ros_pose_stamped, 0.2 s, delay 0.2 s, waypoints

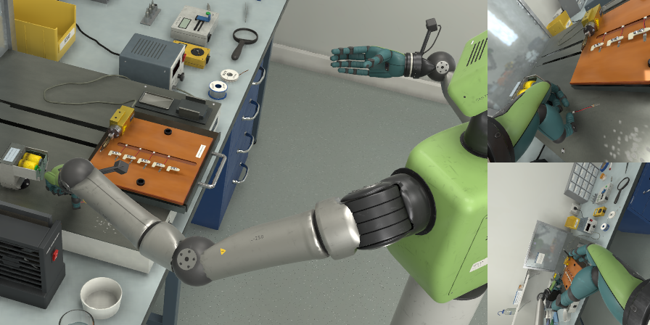R 550 -123 298, 3 99 11, 94 1 -33, 96, tips 15 -12 123, 21 106 124, 4 106 125, -13 107 122, -28 104 102. L 651 554 11, 7 -1 -100, -99 10 -7, 6, tips 18 -32 106, 18 -62 108, 6 -43 74, -10 -40 66, -21 -39 60. Camera -599 1025 1343, 60 -45 -66, -52 -85 12
right_pose: {position: {x: 0.5503, y: -0.1231, z: 0.2983}, orientation: {x: -0.553, y: -0.376, z: -0.438, w: 0.601}}
right_gripper: {position: 0.0960}
right_thumb: {thumb_x: 0.0149, thumb_y: -0.0120, thumb_z: 0.1231}
right_index: {index_x: 0.0211, index_y: 0.1056, index_z: 0.1242}
right_middle: {middle_x: 0.0039, middle_y: 0.1063, middle_z: 0.1253}
right_ring: {ring_x: -0.0126, ring_y: 0.1067, ring_z: 0.1216}
right_little: {little_x: -0.0282, little_y: 0.1043, little_z: 0.1022}
left_pose: {position: {x: 0.6506, y: 0.5536, z: 0.0114}, orientation: {x: -0.671, y: 0.740, z: -0.026, w: 0.021}}
left_gripper: {position: 0.0056}
left_thumb: {thumb_x: 0.0176, thumb_y: -0.0321, thumb_z: 0.1062}
left_index: {index_x: 0.0178, index_y: -0.0621, index_z: 0.1077}
left_middle: {middle_x: 0.0061, middle_y: -0.0434, middle_z: 0.0743}
left_ring: {ring_x: -0.0099, ring_y: -0.0400, ring_z: 0.0665}
left_little: {little_x: -0.0214, little_y: -0.0390, little_z: 0.0599}

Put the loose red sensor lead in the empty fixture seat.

right_pose: {position: {x: 0.5502, y: -0.1231, z: 0.2984}, orientation: {x: -0.552, y: -0.376, z: -0.438, w: 0.601}}
left_pose: {position: {x: 0.6532, y: 0.5522, z: -0.0028}, orientation: {x: -0.668, y: 0.743, z: -0.026, w: 0.021}}
left_gripper: {position: 0.0060}
left_thumb: {thumb_x: 0.0169, thumb_y: -0.0318, thumb_z: 0.1062}
left_index: {index_x: 0.0180, index_y: -0.0619, index_z: 0.1078}
left_middle: {middle_x: 0.0061, middle_y: -0.0434, middle_z: 0.0748}
left_ring: {ring_x: -0.0101, ring_y: -0.0404, ring_z: 0.0657}
left_little: {little_x: -0.0207, little_y: -0.0389, little_z: 0.0595}
